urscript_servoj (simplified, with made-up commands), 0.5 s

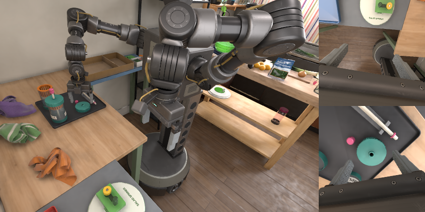R joints 105 28 -119 107 -66 6 -72, 504 -217 62, 0 -1 -100, -86 51 -1, 96. L joints -25 141 35 104 -76 43 136, 461 401 342, 0 0 -100, 0 -100 0, 110. Torso joints 657. Base. Camera 702 651 698, -54 -58 -61, -79 60 13
right: servoj([1.8340, 0.4813, -2.0690, 1.8751, -1.1532, 0.1096, -1.2485])
right: rq_move(33)
left: servoj([-0.4370, 2.4584, 0.6163, 1.8096, -1.3217, 0.7460, 2.3784])
left: rq_move(0)
set_torso([0.657])
set_base([0.000, 0.000, 0.0000])

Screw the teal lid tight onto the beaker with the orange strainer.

right: servoj([1.8251, 0.4767, -2.0959, 1.8621, -1.1215, 0.1065, -1.2640])
left: servoj([-0.4376, 2.4575, 0.6165, 1.8110, -1.3209, 0.7447, 2.3797])
set_base([0.000, 0.000, 0.0006])
